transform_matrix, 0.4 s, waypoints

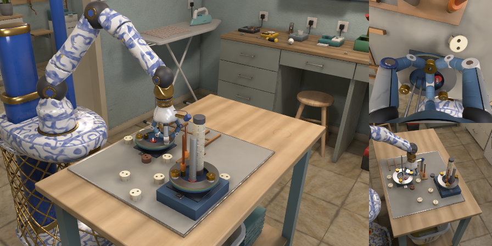R 487 172 890, 0 7 -100, -35 -94 -7, 19, tips 0 -18 132, 14 9 132, -16 8 132. Base. Camera 1227 -717 1538, -53 72 -45, 80 60 1
matrix: 0.938 -0.348 0.001 0.487 -0.347 -0.935 0.069 0.172 -0.023 -0.065 -0.998 0.890; gripper: 0.019; thumb: 0.000 -0.018 0.132; index: 0.014 0.009 0.132; middle: -0.016 0.008 0.132
base: 0.000 0.000 0.000

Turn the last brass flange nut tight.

matrix: 0.989 0.146 -0.032 0.486 0.148 -0.987 0.061 0.172 -0.023 -0.065 -0.998 0.891; gripper: 0.025; thumb: 0.000 -0.021 0.131; index: 0.017 0.011 0.133; middle: -0.017 0.010 0.132
